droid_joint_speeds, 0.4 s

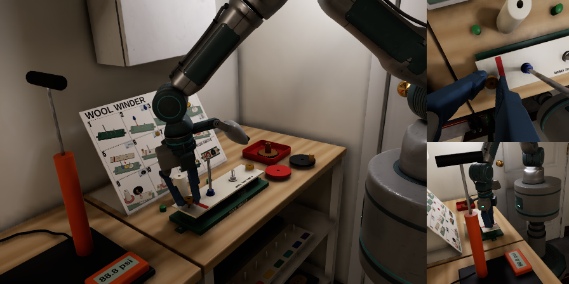R joints -43 43 93 -3 50 -107, 452 381 73, -6 -11 -99, -46 -88 12, 23. Torso joints 150. Base. Camera -129 870 517, 66 -65 -37, -71 -70 -6

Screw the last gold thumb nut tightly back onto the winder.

[0.00, 0.02, -0.01, 0.00, -0.01, 0.00, 0.88, 0.000, 0.000, 0.000, 0.000]
